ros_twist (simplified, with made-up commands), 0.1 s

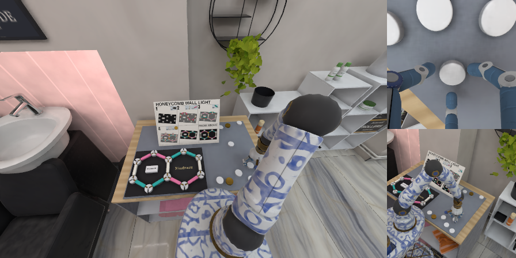R 367 -230 37, 1 -1 -100, 86 51 0, 52, tips 0 -34 147, 29 17 146, -29 17 147. Base. Head -4 47. Camera 19 145 748, 68 -5 -73, -7 -100 0

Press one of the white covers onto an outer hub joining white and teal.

twist: {linear: {x: 0.000, y: 0.000, z: -0.024}, angular: {x: 0.00, y: 0.00, z: 0.00}}
gripper: {position: 0.052}
thumb: {thumb_x: 0.000, thumb_y: 0.000, thumb_z: 0.000}
index: {index_x: 0.000, index_y: 0.000, index_z: 0.000}
middle: {middle_x: 0.000, middle_y: 0.000, middle_z: 0.000}
cmd_vel: {linear: {x: 0.000, y: 0.000}, angular: {z: 0.00}}
head: {pan: 0.00, tilt: 0.00}
